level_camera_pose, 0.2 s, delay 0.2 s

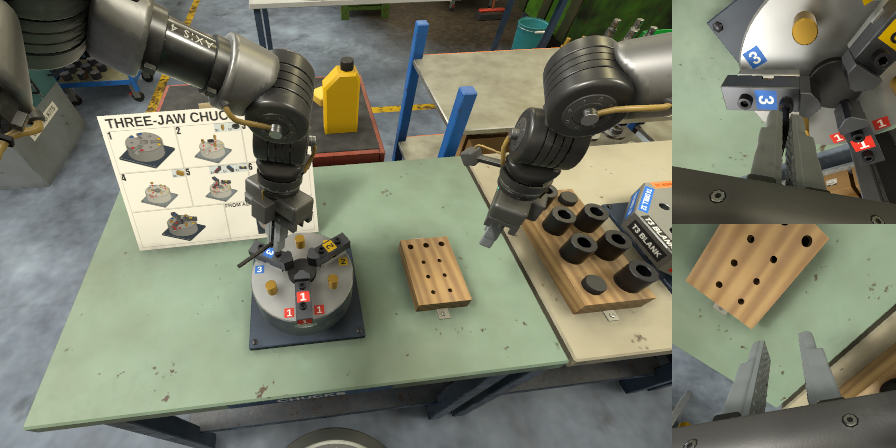R 278 477 355, 0 100 0, 50 0 87, 26. L -109 490 345, -16 97 -19, 79 1 -61, 5. Base. Camera 647, 0 78 62, 100 0 0
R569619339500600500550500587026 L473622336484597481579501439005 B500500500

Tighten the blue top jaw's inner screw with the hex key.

L473623336490599487579501439000
